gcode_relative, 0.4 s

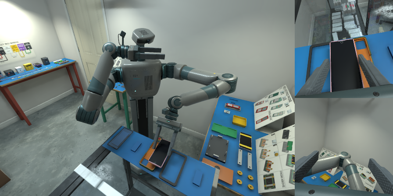R 372 69 481, 12 99 -7, 99 -12 4, 128. L 649 18 61, 54 -41 -73, -65 -76 -5, 73. Base. Camera 1091 -116 688, -83 12 -55, 16 99 -2

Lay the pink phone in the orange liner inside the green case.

T1 G91 G1 X-0.1 Y-0.3 Z0.0
T2 G91 G1 X-8.5 Y-23.5 Z-9.8 A0.4 B-0.4 C0.0 S68.0
